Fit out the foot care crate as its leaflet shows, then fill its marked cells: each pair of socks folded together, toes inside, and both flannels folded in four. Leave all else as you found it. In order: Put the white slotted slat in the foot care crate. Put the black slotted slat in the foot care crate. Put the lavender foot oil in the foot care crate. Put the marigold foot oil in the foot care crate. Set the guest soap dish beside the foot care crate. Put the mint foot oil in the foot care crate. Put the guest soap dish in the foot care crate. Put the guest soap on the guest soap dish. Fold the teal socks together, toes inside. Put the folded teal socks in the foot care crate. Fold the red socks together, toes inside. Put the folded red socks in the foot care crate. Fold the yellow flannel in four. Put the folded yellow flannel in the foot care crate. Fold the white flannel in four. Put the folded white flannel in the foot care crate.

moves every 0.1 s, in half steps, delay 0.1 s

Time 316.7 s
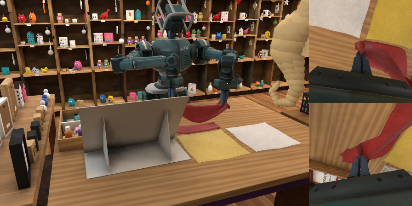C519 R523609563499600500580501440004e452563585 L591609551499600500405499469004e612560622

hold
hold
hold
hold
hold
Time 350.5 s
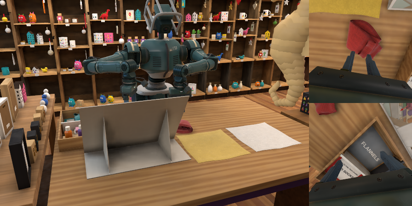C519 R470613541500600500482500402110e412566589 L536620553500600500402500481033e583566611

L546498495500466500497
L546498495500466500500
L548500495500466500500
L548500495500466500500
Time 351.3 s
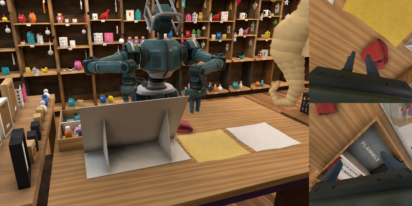C519 R470613541500600500482500402110e412566589 L555620551500600500422500438030e594566614

L542502496500466500500
L538504494500466500500
L536506495500466500500
L534506495500466500500
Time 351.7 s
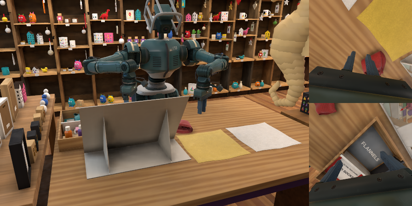C519 R470613541500600500482500402110e412566589 L564621550500600500443500418030e599567616

L534506495500466498500
L532506495500466498500
L532508495500466500500
L534508495500464500500
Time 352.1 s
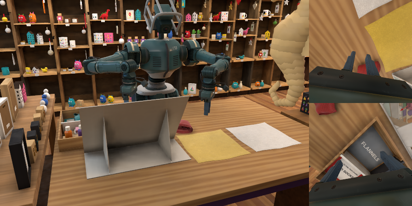C519 R470613541500600500482500402110e412566589 L570622549500600500462500407030e601567617

L534508495500464500500
L532506495500466500500
L530506496500466500500
L531508493500466500500
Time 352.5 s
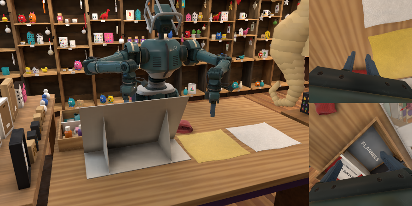C519 R470613541500600500482500402110e412566589 L578624548500600500490500400030e604568619

L531508493500466500500
L532508495500466500500
L532508495500466500500
L532508495500466500500
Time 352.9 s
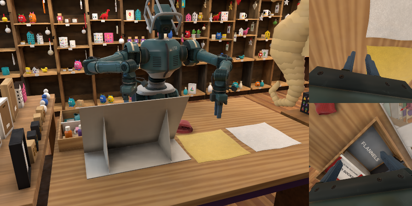C519 R470613541500600500482500402110e412566589 L585625547500600500516500401030e605569619

L530506496500468500500
L518504497500480500500
L508500499500492500500
hold
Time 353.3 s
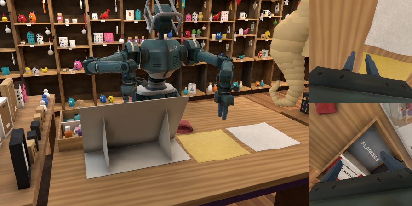C519 R470613541500600500482500402110e412566589 L589626547500600500531500405030e605569620

hold
hold
R537506503
R574510507500502502500
R593512510500502502500
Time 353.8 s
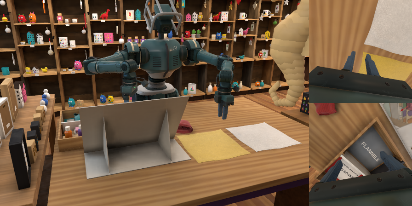C519 R475614541501600500482500402110e417567586 L589626547500600500531500405030e605569620

R590512509
R588512509500502500500
R590512509e567502472
R590512509500504500500e567502476
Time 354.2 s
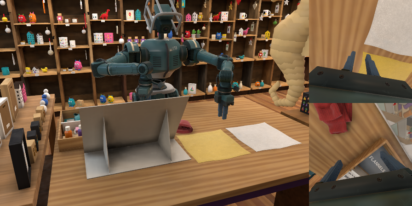C519 R494616543499600500480500402110e431568579 L589626547500600500531500405030e605569620

R590512509e568502480
R590512509500502498500
R588512509500502498500
R578518509
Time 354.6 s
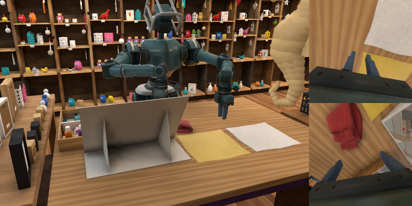C519 R511618545500600500479500402110e442569576 L589626547500600500531500405030e605569620

R568522508
R558526508
R552530506
R547532505
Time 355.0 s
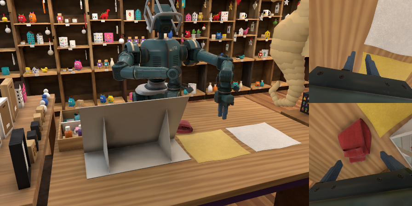C519 R527624547500600500478500402110e458571574 L589626547500600500531500405030e605569620

R543530504
R527518502
R510506501
R502500500
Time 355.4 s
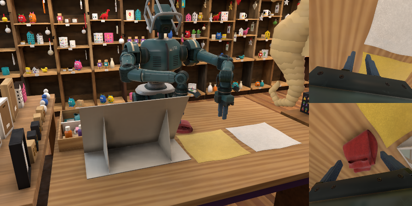C519 R534628548500600500478500402110e464573575 L589626547500600500531500405030e605569620

R500500500
R500502500
R498516500
R498532500
R500540498
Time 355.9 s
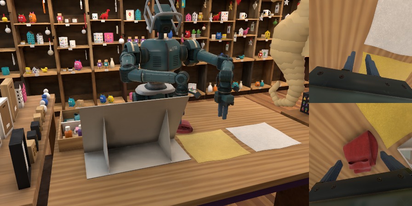C519 R534631548500600500478500402110e464575575 L589626547500600500531500405030e605569620

R500540498
R500542500
R500538500
R500524500
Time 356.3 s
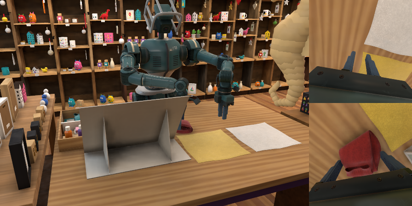C519 R534639548500600500478500402110e465579576 L589626547500600500531500405030e605569620

hold
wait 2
R500502500
R500502500500502500500
hold
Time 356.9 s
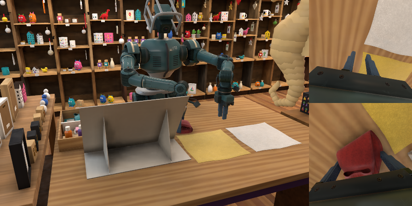C519 R534641548500600500478500402110e465579576 L589626547500600500531500405030e605569620

R500504500
R500504500500500502460
R500502500500500502460
R500502500502500500460
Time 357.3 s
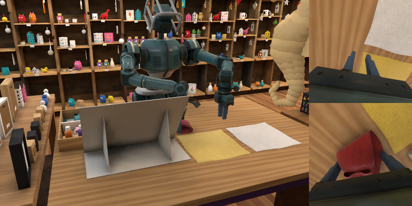C519 R534641547500600499477499403105e465579576 L589626547500600500531500405030e605569620

R500502500502500500490
R500504502502500500490
R500504502502498500490
R500502500502498500490
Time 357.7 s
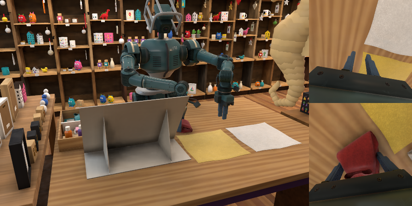C519 R534641547500600499477499403085e465579576 L589626547500600500531500405030e605569620

R500502502502500500490
R500504502502500500490
R500504502502500500490
R500502502502500500490
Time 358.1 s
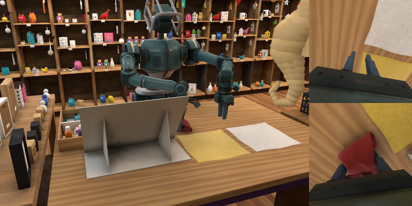C519 R534641547500600499478499402066e465579576 L589626547500600500531500405030e605569620

R500502502502500500490
R500504502500500500490
R500504502500500500490
R500502502502500500490
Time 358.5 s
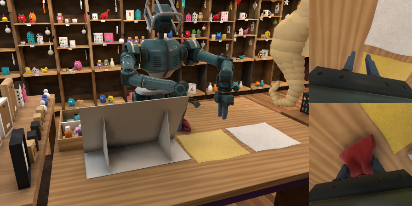C519 R534641547500600499478499403046e465579576 L589626547500600500531500405030e605569620

R500502502502500500490
R500504502502500500490
hold
hold
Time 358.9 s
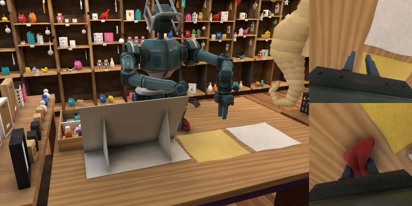C519 R534641547500600499477500403031e465579576 L589626547500600500531500405030e605569620

hold
R500502502
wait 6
R498486502
R498468502
R498456500500500500503
R498456502
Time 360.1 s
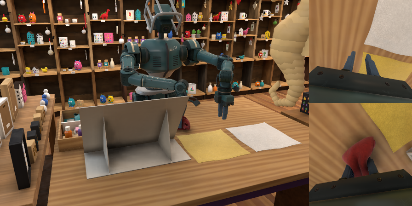C519 R534637548500600500477500403032e464577575 L589626547500600500531500405030e605569620

R496456503500500500497
R492456503
R484458504500498500500
R475458508500494500500
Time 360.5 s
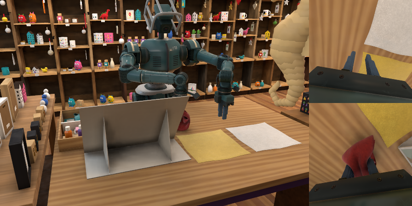C519 R533628548500600499478500403031e461572575 L589626547500600500531500405030e605569620

R465458511500492502500
R459458512502492502500
R455458513502492500500
R453458513500492500500
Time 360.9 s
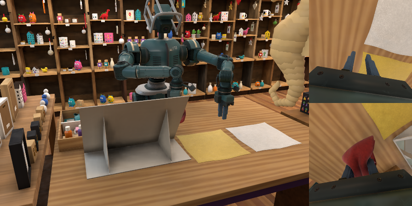C519 R525619550500600500483500402031e453569574 L589626547500600500531500405030e605569620

R451458513500492502500
R457462512502494502500
R473476508502496500500
hold
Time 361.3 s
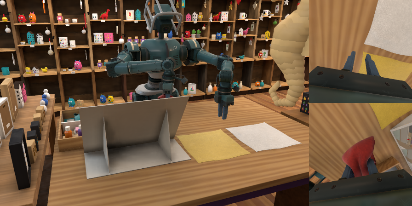C519 R516611553500600500488500401031e444565575 L589626547500600500531500405030e605569620

hold
hold
hold
hold
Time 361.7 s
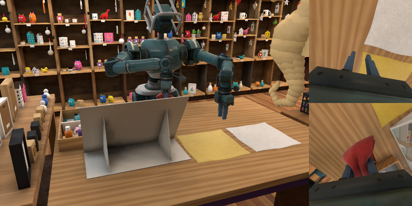C519 R515610553500600500488500401031e444565575 L589626547500600500531500405030e605569620

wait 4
R471500510500494500500
R440500521500488500500
R425500523500486500500 L498500500
R429500523500486500500
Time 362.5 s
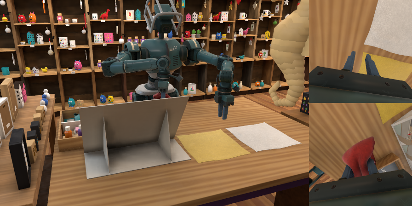C519 R507610556500600500494500400031e434566578 L589626547500600500531500405030e605569620

R431500524500488500500
R429500525500488500500
R429502525500486502500
R429502525500486502500
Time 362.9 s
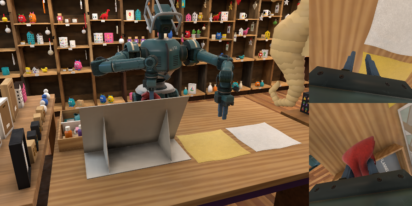C519 R492610561500600499503499400031e420566584 L589626547500600500531500405030e605569620

R429500525502486500500
R429500523502486500500
R429500525500486500500
R429502525500486502500
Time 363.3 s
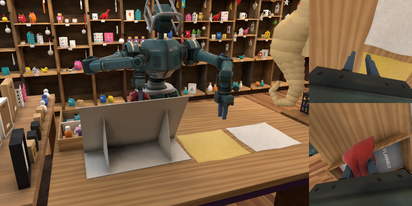C519 R477611566500600500514500401031e406566594 L589626547500600500531500405030e605569620

R429500525500486502500
R431500522500486500500
R431502524500486500500
R433504524502488500500
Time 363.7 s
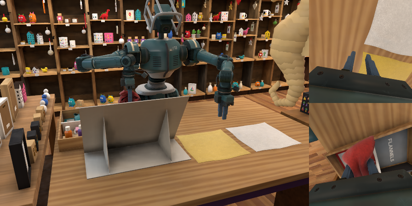C519 R462611571500600499524499403031e394564607 L589626547500600500531500405030e605569620

R442512521502490500500
R454522515500492500500
R467536511500496502500
R479544507
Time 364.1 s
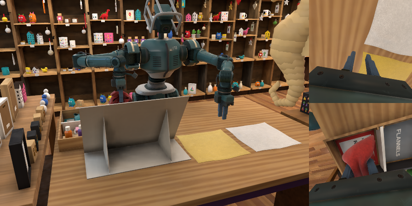C519 R451614575500600500531500405031e388563618 L589626547500600500531500405030e605569620

R484548504
R486546504
R492528503
R496510503
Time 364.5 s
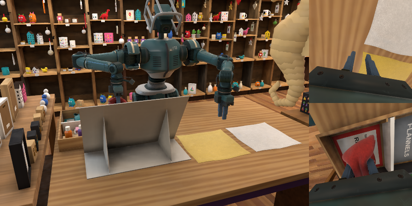C519 R448624576499600500531500405031e387563620 L589626547500600500531500405030e605569620

hold
hold
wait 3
R502498500
hold
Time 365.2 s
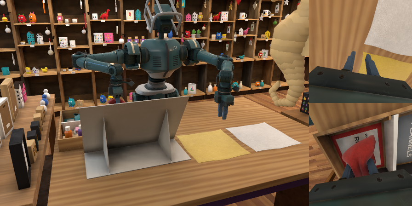C519 R448624577499600500531500405031e387563620 L589626547500600500531500405030e605569620

hold
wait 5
R498510500
R498522498
R498528498
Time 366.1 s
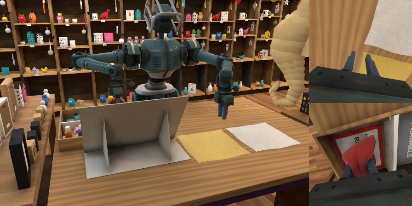C519 R448626576499600500531500405031e387563620 L589626547500600500531500405030e605569620

R500526500
R500524502
R502524502
R504524501
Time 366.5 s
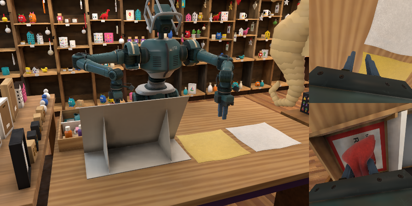C519 R448632577500600500531500405031e388564619 L589626547500600500531500405030e605569620

R504524501
R504524501
R504520501
R504512499
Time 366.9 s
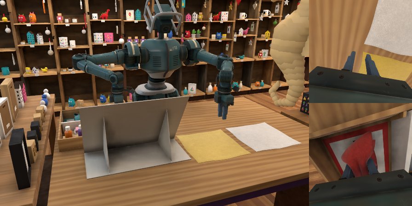C519 R449636577500600500531500405031e388565618 L589626547500600500531500405030e605569620

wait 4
R500500500500500500540
R500500500500500500540
R500500500500500500540
R500500500500500500540
R500500500500500500540
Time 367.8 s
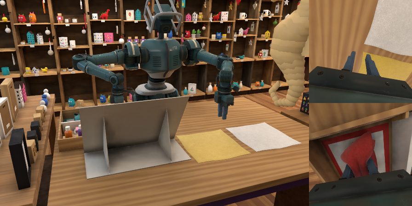C519 R449637577500600500531500405034e388566618 L589626547500600500531500405030e605569620

R500500500500500500540
R500500500500500500540
R500500500500500500540
R500500500500500500540
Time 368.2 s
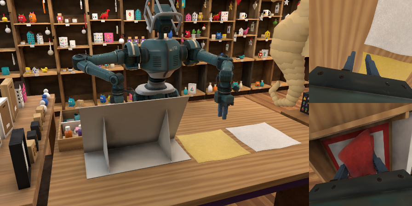C519 R449637577500600500531500405070e388566618 L589626547500600500531500405030e605569620

R500500500500500500540
hold
hold
hold
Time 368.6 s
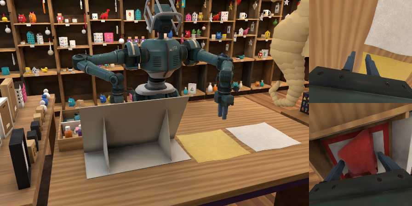C519 R449637577500600500531500405106e388566618 L589626547500600500531500405030e605569620

hold
hold
hold
R500474500
R500448500
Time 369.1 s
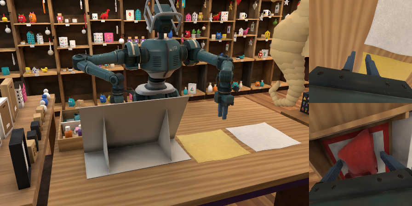C519 R449635577500600500531500405110e388565618 L589626547500600500531500405030e605569620

R500436500
R502438500
R510444497
R521450491500500500489
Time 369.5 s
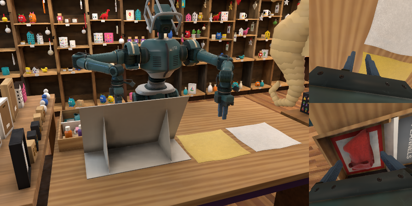C519 R450622577500600500531500405110e388563619 L589626547500600500531500405030e605569620

R541464478
R559478465500500500481e538510432
R575492459e554508417
R584498453500500500486
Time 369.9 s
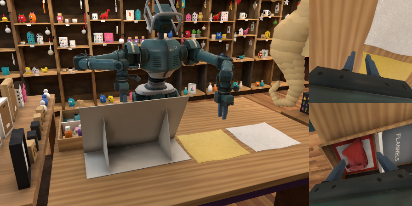C519 R461617570500600500531500405087e395565606 L589626547500600500531500405030e605569620

R588500451
R590498450500500500486
R590498450
R588498451500500500486
